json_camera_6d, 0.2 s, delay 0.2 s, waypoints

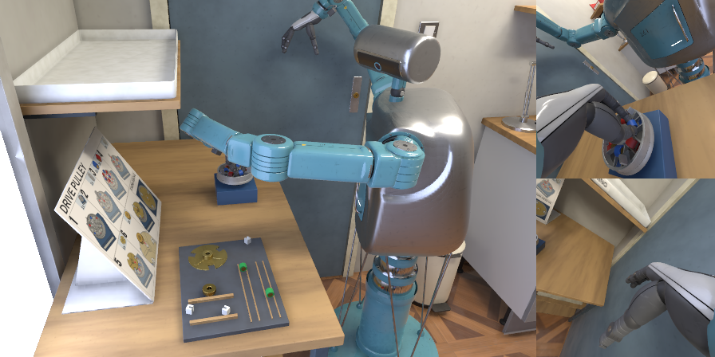R 117 -464 1488, -2 88 48, -98 -12 18, 96, tips 15 -12 123, 21 106 124, 4 106 125. L -88 -27 1265, 10 82 57, -75 44 -50, 2, tips 15 -34 124, 16 -58 125, 7 -45 63. Base. Camera 694, 2 -88 -48
{"right": {"position": [0.117, -0.464, 1.488], "rotation": [-0.212, 0.468, -0.858, -0.977, -0.122, 0.175], "gripper": 0.096, "thumb": [0.015, -0.012, 0.123], "index": [0.021, 0.106, 0.124], "middle": [0.004, 0.106, 0.125]}, "left": {"position": [-0.088, -0.027, 1.265], "rotation": [0.659, 0.376, -0.651, -0.746, 0.440, -0.501], "gripper": 0.002, "thumb": [0.015, -0.034, 0.124], "index": [0.016, -0.058, 0.125], "middle": [0.007, -0.045, 0.063]}, "base": [0.000, 0.000, 0.000]}

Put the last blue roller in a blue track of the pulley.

{"right": {"position": [0.117, -0.464, 1.488], "rotation": [-0.212, 0.468, -0.858, -0.977, -0.122, 0.175], "gripper": 0.096, "thumb": [0.015, -0.012, 0.123], "index": [0.021, 0.106, 0.124], "middle": [0.004, 0.106, 0.125]}, "left": {"position": [-0.088, -0.027, 1.265], "rotation": [0.659, 0.376, -0.651, -0.746, 0.440, -0.500], "gripper": 0.004, "thumb": [0.015, -0.033, 0.124], "index": [0.016, -0.059, 0.126], "middle": [0.007, -0.044, 0.063]}, "base": [0.000, 0.001, 0.000]}
